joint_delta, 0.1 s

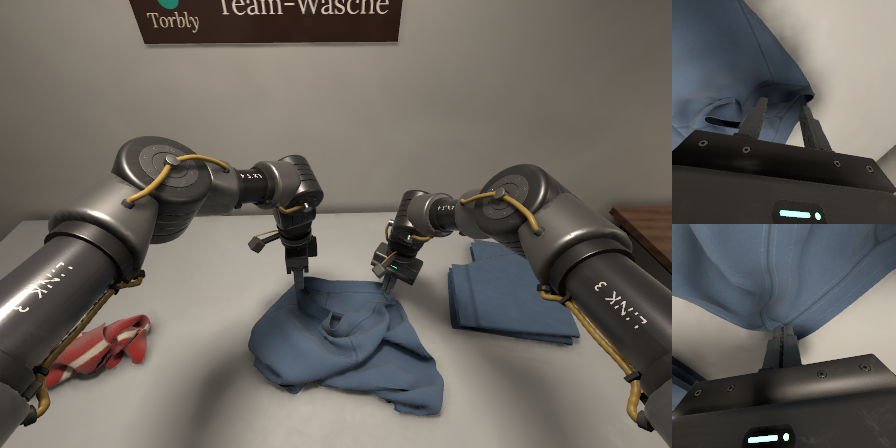R joints 87 0 -146 51 -31 32 -170, 643 -133 30, -1 13 -99, 50 86 11, 2. L joints 91 -3 -127 54 -60 21 70, 626 89 102, 0 2 -100, 99 12 0, 46. Torso joints 810. Base. Head 0 42. Camera 133 0 712, 74 0 -67, 0 -100 0

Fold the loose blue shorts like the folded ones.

R511504504516496496503498 L514501491523511503421500 T494 B500500500 E500500
